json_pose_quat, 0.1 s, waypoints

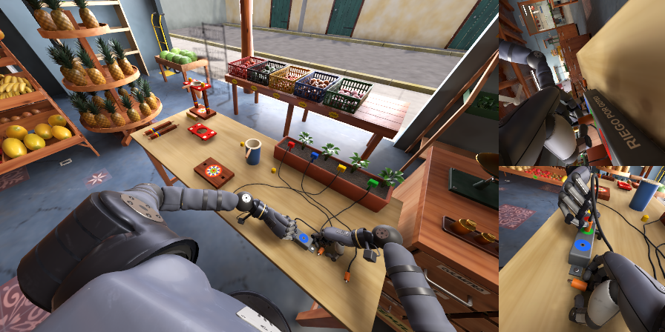R 436 -52 796, -42 8 -90, 18 98 0, 16, tips 18 25 106, 17 68 107, 6 44 75, -10 40 66, -21 39 60. L 436 71 855, 72 -53 -44, 58 82 -4, 3, tips 18 -33 107, 18 -58 108, 7 -45 63, -10 -43 56, -22 -42 51. Base. Camera 114 48 1478, 55 41 -73, 60 -80 0
{"right": {"position": [0.436, -0.052, 0.796], "rotation": [0.218, -0.090, -0.972, -0.020], "gripper": 0.016, "thumb": [0.018, 0.025, 0.106], "index": [0.017, 0.068, 0.107], "middle": [0.006, 0.044, 0.075], "ring": [-0.010, 0.040, 0.066], "little": [-0.021, 0.039, 0.060]}, "left": {"position": [0.436, 0.071, 0.855], "rotation": [0.500, 0.248, 0.811, -0.175], "gripper": 0.003, "thumb": [0.018, -0.033, 0.107], "index": [0.018, -0.058, 0.108], "middle": [0.007, -0.045, 0.063], "ring": [-0.010, -0.043, 0.056], "little": [-0.022, -0.042, 0.051]}, "base": [0.000, 0.000, 0.000]}

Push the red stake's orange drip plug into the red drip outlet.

{"right": {"position": [0.435, -0.052, 0.792], "rotation": [0.224, -0.099, -0.969, -0.023], "gripper": 0.010, "thumb": [0.017, 0.030, 0.107], "index": [0.017, 0.064, 0.108], "middle": [0.006, 0.044, 0.074], "ring": [-0.010, 0.040, 0.065], "little": [-0.021, 0.039, 0.059]}, "left": {"position": [0.437, 0.071, 0.855], "rotation": [0.498, 0.245, 0.812, -0.180], "gripper": 0.000, "thumb": [0.018, -0.034, 0.106], "index": [0.018, -0.056, 0.107], "ring": [-0.011, -0.043, 0.056], "little": [-0.021, -0.041, 0.051]}}
